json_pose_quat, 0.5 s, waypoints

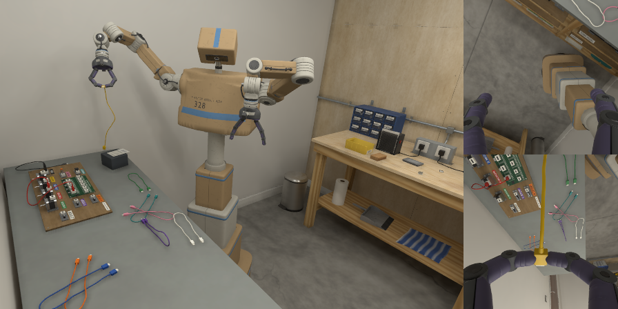R 348 -458 525, 39 28 -88, -58 82 0, 10, tips 0 -14 129, 0 13 130. L 313 261 378, 0 0 -100, 0 -100 0, 126, tips 0 75 146, 0 -74 147. Base. Camera 1520 569 814, -88 -28 -38, -32 94 6
{"right": {"position": [0.348, -0.458, 0.525], "rotation": [0.235, -0.294, 0.924, 0.075], "gripper": 0.010, "thumb": [0.000, -0.014, 0.129], "index": [0.000, 0.013, 0.130]}, "left": {"position": [0.313, 0.261, 0.378], "rotation": [0.001, -1.000, -0.001, 0.001], "gripper": 0.126, "thumb": [0.000, 0.075, 0.146], "index": [0.000, -0.074, 0.147]}, "base": [0.000, 0.000, 0.000]}

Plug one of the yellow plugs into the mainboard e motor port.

{"right": {"position": [0.348, -0.457, 0.525], "rotation": [0.234, -0.294, 0.924, 0.074], "gripper": 0.000, "thumb": [0.000, 0.000, 0.120], "index": [0.000, -0.011, 0.113]}, "left": {"position": [0.314, 0.263, 0.377], "rotation": [0.000, -1.000, -0.001, 0.001]}, "base": [0.000, 0.000, 0.001]}
